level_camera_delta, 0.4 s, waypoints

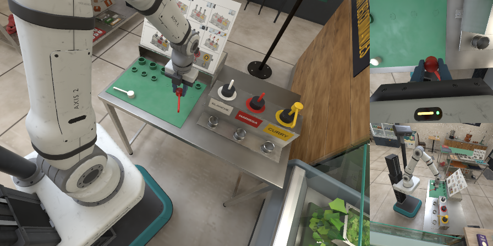R 26 545 481, 0 100 0, 90 1 -43, 30. Base. Camera 687, 7 85 52, 100 -9 0

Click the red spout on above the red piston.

R637446461499527500470 B500500500
